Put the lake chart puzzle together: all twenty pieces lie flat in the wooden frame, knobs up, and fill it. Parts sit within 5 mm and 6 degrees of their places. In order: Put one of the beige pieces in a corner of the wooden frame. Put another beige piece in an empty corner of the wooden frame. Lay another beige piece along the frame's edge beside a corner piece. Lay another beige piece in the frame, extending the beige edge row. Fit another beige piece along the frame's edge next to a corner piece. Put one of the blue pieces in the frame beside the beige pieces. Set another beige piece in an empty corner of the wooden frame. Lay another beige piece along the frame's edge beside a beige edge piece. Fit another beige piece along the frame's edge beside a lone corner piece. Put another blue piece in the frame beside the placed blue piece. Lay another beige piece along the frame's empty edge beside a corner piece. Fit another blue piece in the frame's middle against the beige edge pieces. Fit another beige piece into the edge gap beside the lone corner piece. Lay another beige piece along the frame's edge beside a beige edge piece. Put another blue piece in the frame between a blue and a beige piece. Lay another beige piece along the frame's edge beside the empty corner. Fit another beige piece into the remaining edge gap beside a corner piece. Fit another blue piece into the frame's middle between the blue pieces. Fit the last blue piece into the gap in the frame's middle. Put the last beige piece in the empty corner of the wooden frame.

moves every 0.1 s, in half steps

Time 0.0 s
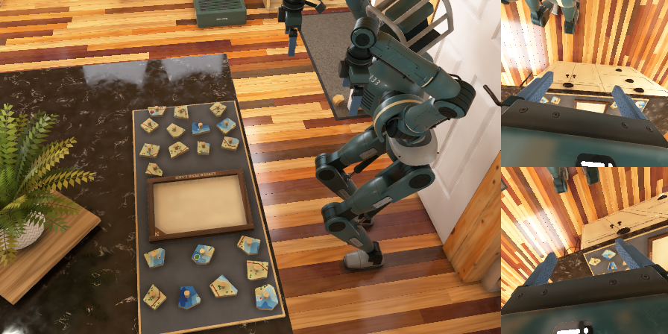C549 R541737587500600501504501400110e591711636 L578731514500600501503501400110e642711494

hold
R500496500 L500496500
R500488500e500488500 L500488500e500488500
R500478500e500474500 L500476500e500474500
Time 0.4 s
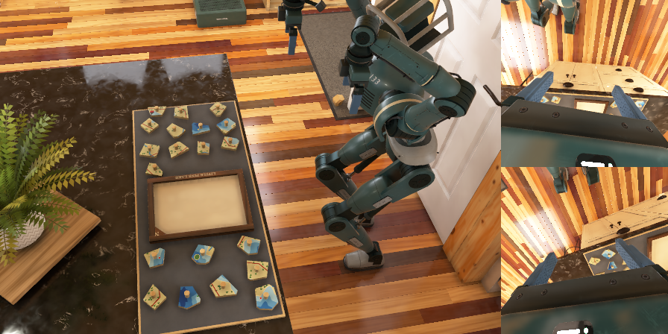C549 R541736587500600501504501400110e591710636 L578729514500600501503501400110e641710495

R500466500e500462502 L500466500e500464498
R500454500e498460498 L500456500e500458500
R500446500e497460493 L500448500e497454504
R500450500e499460494 L500448500e497456504
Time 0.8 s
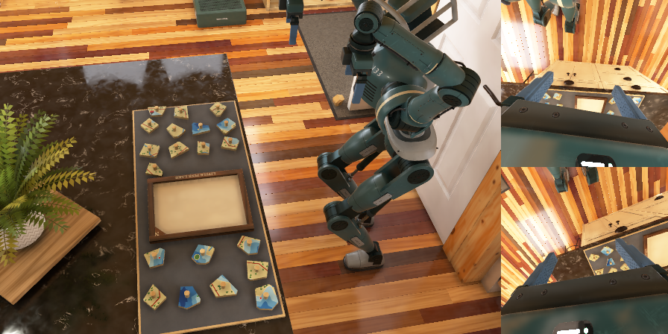C549 R541725587500600501504501400110e591702635 L578718514500600501503501400110e641701495

R500456500e500460498 L500454500e500458502
R500462500e500458502 L500462500e500460500
R500460500e500458502 L500462500e500460498
R500458500e500458500 L500460500e500458498
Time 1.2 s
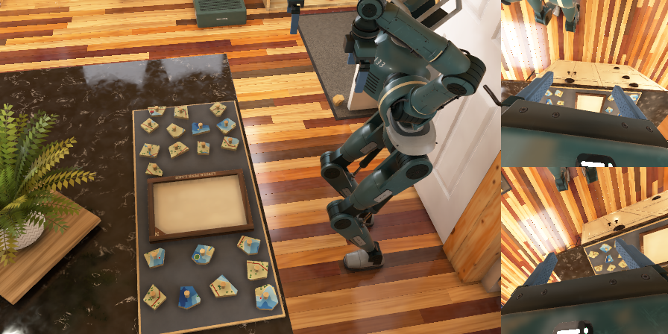C549 R541716587500600500504500400110e591693635 L578709514500600501503501400110e641692495

R500458500e500458500 L500458500e500458500
R500458500e500458500 L500458500e500458500
R500458500e500458500 L500458500e500458500
R500460500e500458500 L500460500e500458500
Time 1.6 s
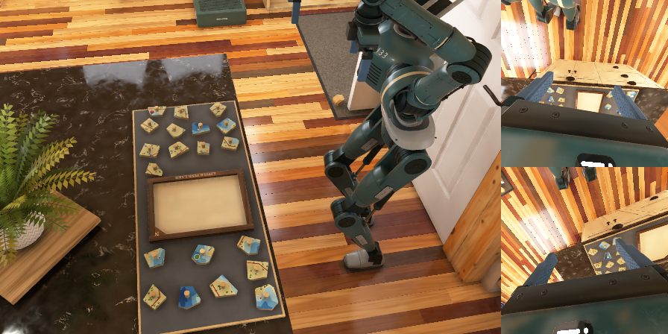C549 R541707587500600500504500400110e591683635 L578700514500600501503501400110e641683495

R500460500e500458500 L500460500e500458500
R500458500e500458500 L500458500e500458500
R500458500e500458500 L500458500e500458500
R500460500e500458502 L500460500e500460500
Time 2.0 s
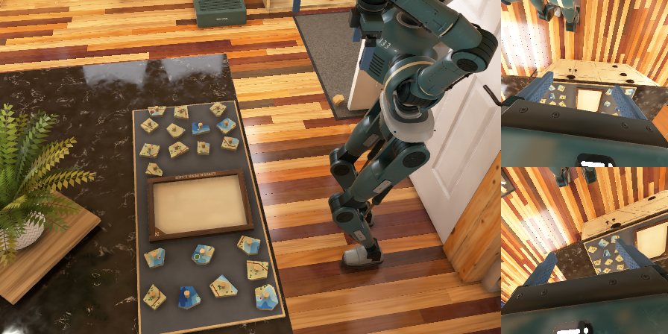C549 R541698587500600501504501400110e591674635 L578691514500600501503501400110e641674495

R500464500e502458502 L500464500e500460498
R500472500e503456507 L500472500e503464495
R500482500e501468506 L500482500e503474495
hold
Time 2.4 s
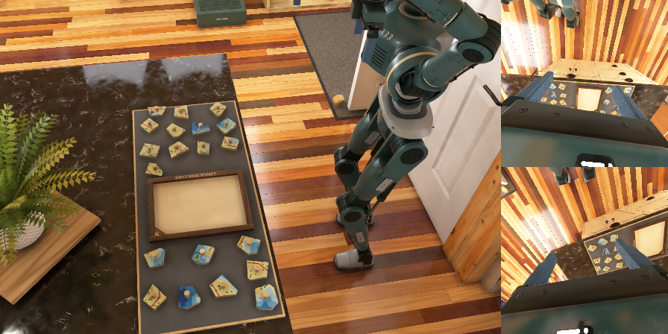C549 R541693587500600501504501400110e591666636 L578686514500600501503501400110e642667494

hold
hold
hold
hold
B501501500
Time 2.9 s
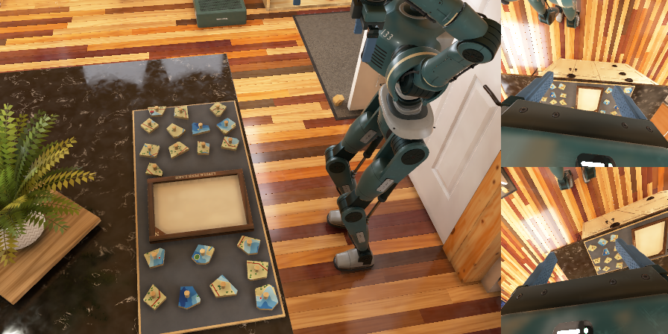C549 R541693587500600501504501400110e591666636 L578686514500600501503501400110e642667494

B503504500
B505508500
B507512500
B510516499
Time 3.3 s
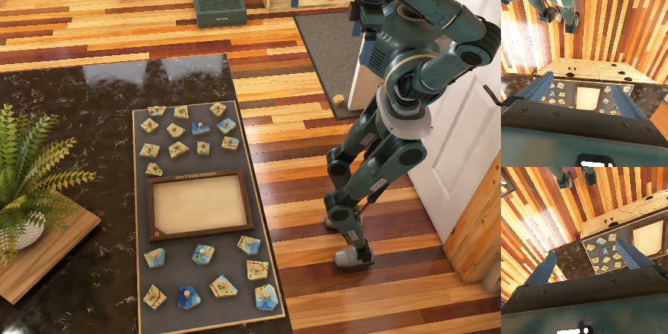C549 R539693583500600500504500400110e589666633 L575686510500600501503501400110e640666491

B513519499
B515523499
B516526499
B518528499
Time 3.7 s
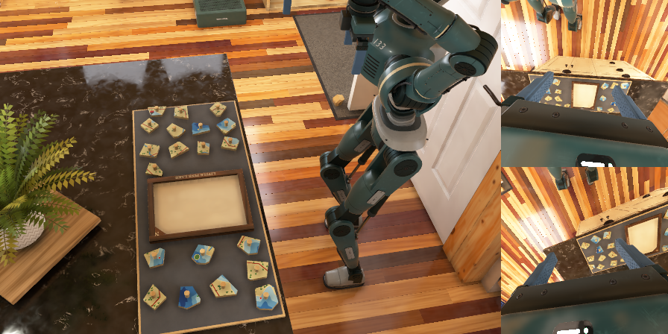C549 R532693573500600500503500400110e583666623 L569686500500600501502501400110e633666481

B520530499
B522533499
B523535499
R498500498 B523536499
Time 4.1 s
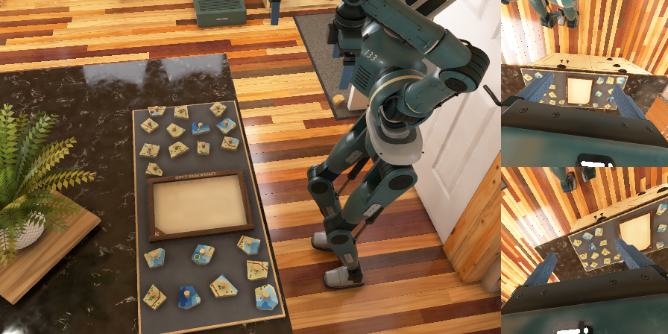C549 R523693559500600501503501400110e575666609 L559686485500600501502501400110e624666467

B524537499
B525538499
B525539499
B525539498
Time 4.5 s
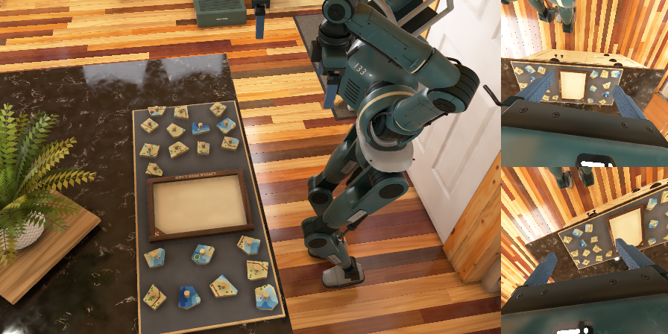C549 R512693542500600500503500400110e564666593 L548686469500600501502501400110e614666450

B525538498
B524537499
B523536499
B522535499
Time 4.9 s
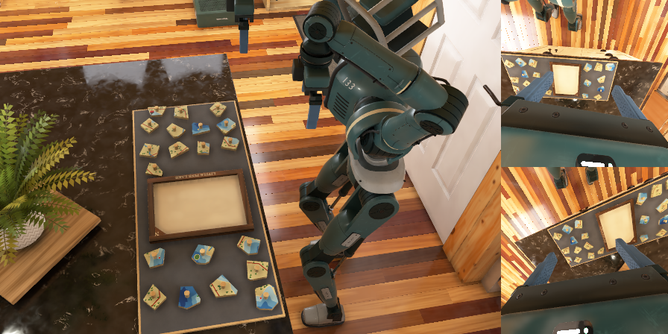C549 R502693526500600501502501400110e554666576 L538686453500600501501501400110e603666434

B521533499
B520531499
B519528499
B517525499
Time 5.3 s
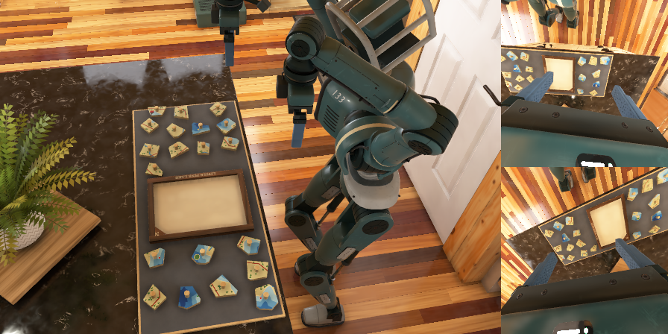C549 R494693513500600501502501400110e546666563 L529686440500600501501501400110e594666420

B514522499
B512519499
B510516500
B508512500
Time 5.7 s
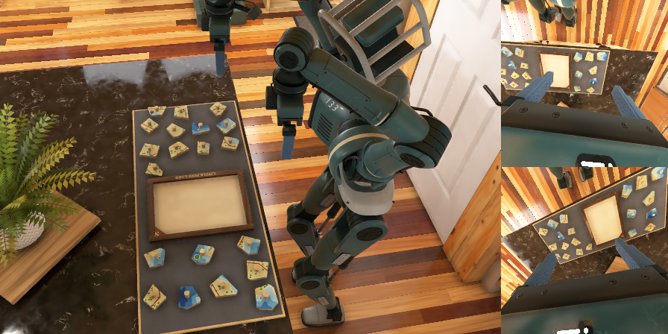C549 R489693506500600501502501400110e540666554 L524686432500600501501501400110e588666412

B505508500
B503504500
hold
hold
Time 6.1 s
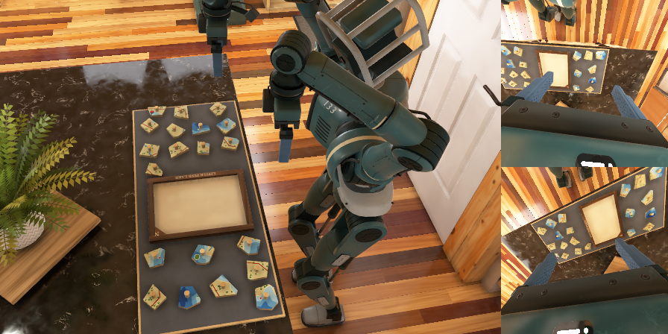C549 R488693504500600501502501400110e539666552 L523686430500600501501501400110e587666409

hold
hold
hold
L500500498
L498504489500496500500
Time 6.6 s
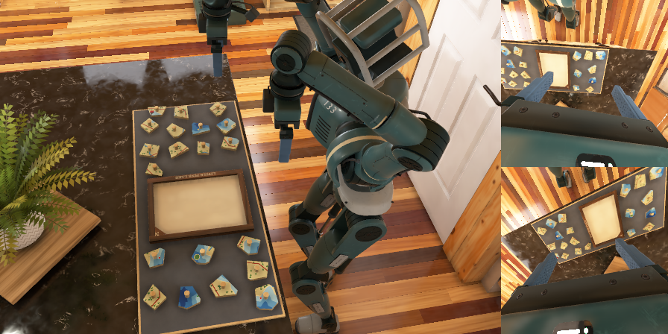C549 R488693504500600501502501400110e539666552 L523686430500600501501501400110e587666409

L497510473502488502500
L495518454504478503500
L492526437504472503500e506530460
L491538423504464503500e504540450
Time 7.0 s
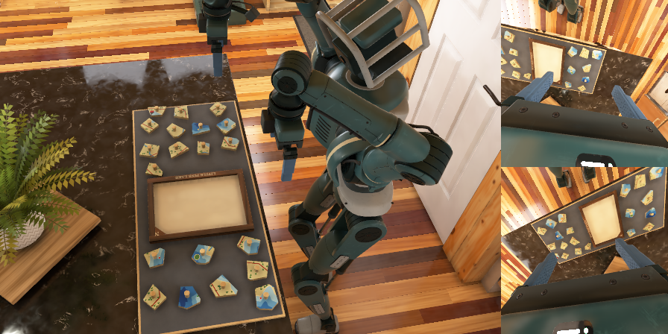C549 R488693504500600500502500400110e539666552 L522691419498600503518503402110e588670404

L490552410504458503500e507550444
L489568404504454501500e506560442
L487582401504452499500e502570439
L485598405504450499500e498580438
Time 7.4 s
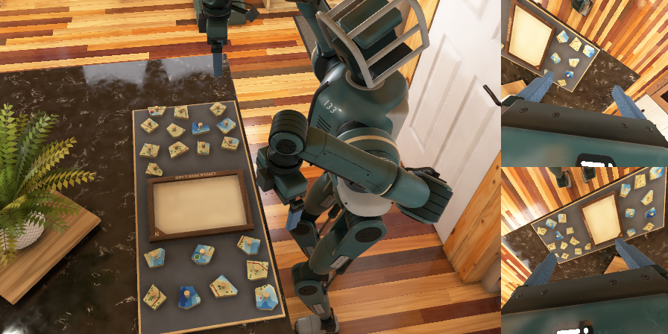C549 R488693504500600500502500400110e539666552 L520706398496600505551507414110e589683391

L481612412505448497500e494588442
L477624424503450495500e486594446
L472632439502454492500e477600452
L466638456500458492500e473604460
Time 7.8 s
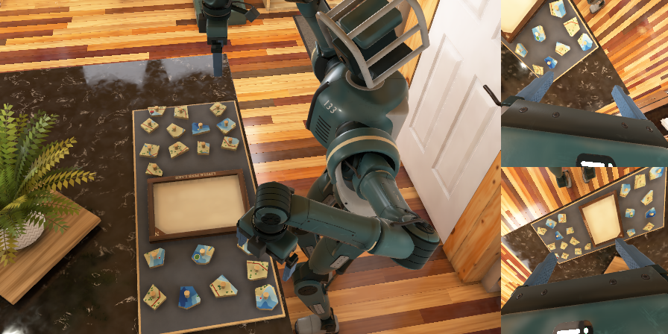C549 R488693504500600500502500400110e539666552 L514734383498600507579506439110e586704379

L462640476498462491500e468604469
L458634496497466493500e457596479
L455624511497472495500e456594485
L454612525495478497500
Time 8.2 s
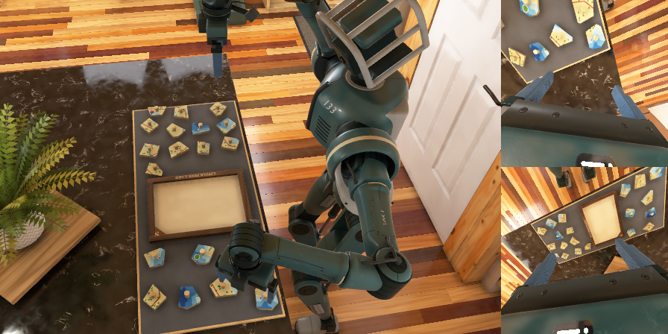C549 R488693504500600501502501400110e539666552 L505762383502600506591501459110e578726374

L454598535494482499500
L457586540494484501500e456566507
L461570543494488501500e459552510
L465554542495492503500
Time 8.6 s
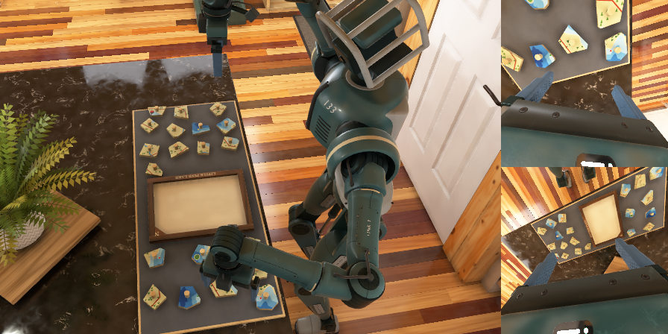C549 R488693504500600501502501400110e539666552 L496780392502600501595499469110e568741376

L472540535497494504500
L480528527497496504500
L489516516
L494506507
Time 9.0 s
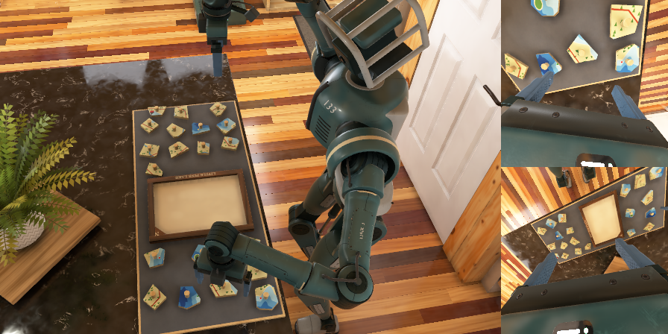C549 R488693504500600501502501400110e539666552 L492785397500600500596500472110e563747377

hold
hold
R499520516500500500496e496498530 L489502522500488502496
R498542532500500500488e494494560 L476504546500476502488e467520514
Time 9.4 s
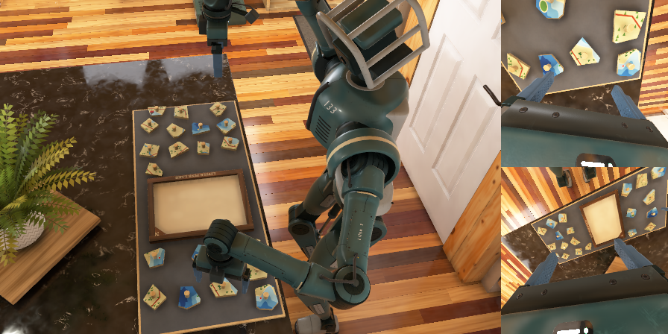C549 R488696506500600501502501400102e539666555 L491786400499600500598501478104e562748378

R494564552e489498583 L461506572501466504500e449518520
R493578564500500500491e491502592 L451506588501456506490e438516526
R494590570e491510594 L447510601501450506500e428516534
R493596574500500500491e485522595 L441510606502450509491e420510541
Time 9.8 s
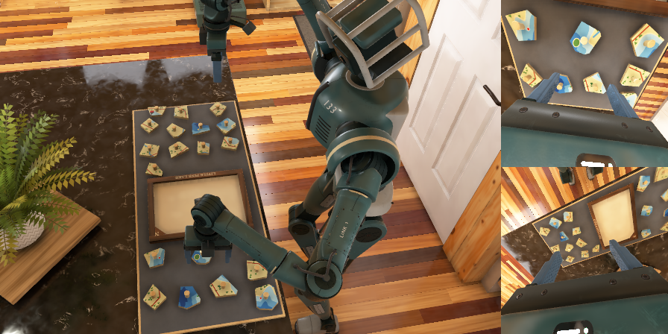C549 R487710518500600501502501400089e537666574 L482787417496600500600504506089e548752384

R493598576e486528589 L439508610502450509500e421514549
R493598576500498498491e489532583 L441508610505448507491e419510555
R495598576e490536578 L443510609505448507500e424510564
R495598576500500500491e486550581 L441510608504448509491
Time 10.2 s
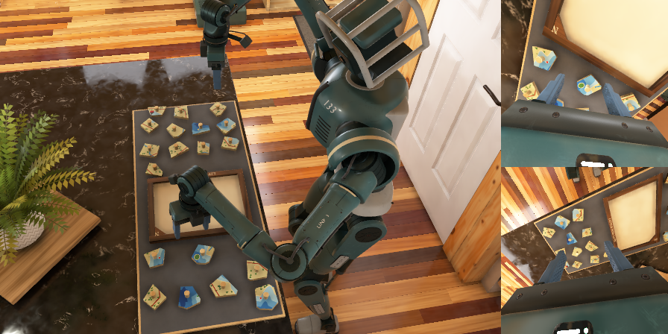C549 R485734537500600501503501400067e534673592 L467789443491600500588508547068e531754396

R492598578e488556579 L441508610504450509500
R492598578500500500491e486564577 L441508610506450509491
R495598576e489572573 L441510610509448508500
R495600575500500500491e494576570 L441510610509448508491
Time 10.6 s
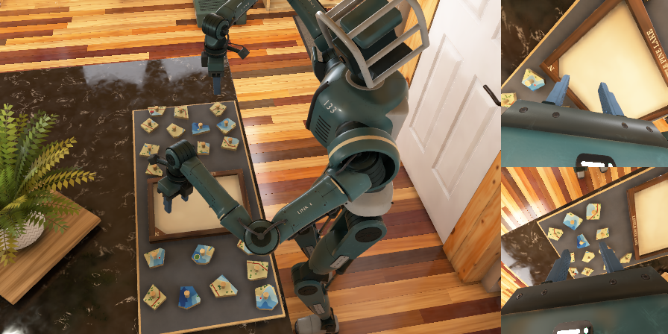C549 R483756553500600500503500400050e531687609 L454791468486599500563509577050e516758415

R495600576e501574564 L441512610508450510500
R494600578500498500491e506576558 L441512610508450510491
R495602576e509584555 L441512608509450508500
R493600576500500500493e513576546 L441512606511450508493
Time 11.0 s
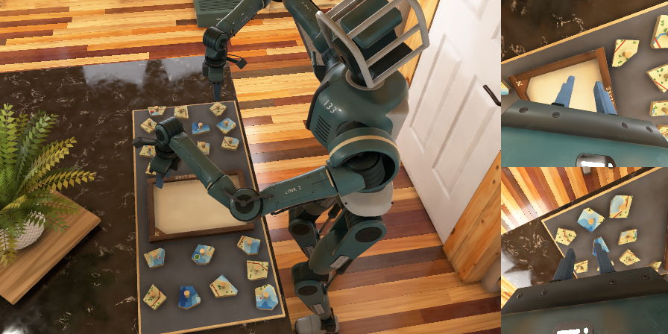C549 R481778570500600500504500400032e532704622 L442794492481598499530506595033e507757439

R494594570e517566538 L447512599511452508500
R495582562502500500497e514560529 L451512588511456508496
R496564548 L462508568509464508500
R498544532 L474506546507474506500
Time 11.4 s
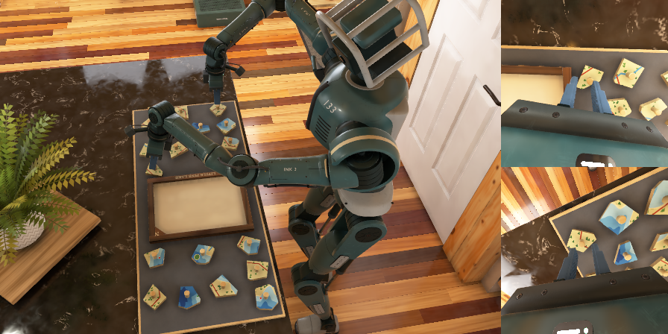C549 R480794582500600500503500400027e535717629 L433796509477597499500501600026e505751463

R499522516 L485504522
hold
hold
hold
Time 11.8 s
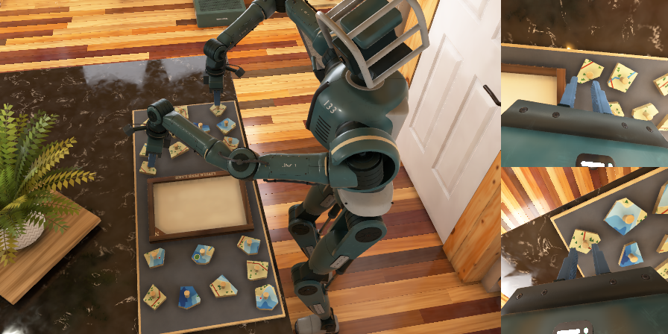C549 R480796583500600500503500400027e536718630 L432796511476597500497500600026e505749467

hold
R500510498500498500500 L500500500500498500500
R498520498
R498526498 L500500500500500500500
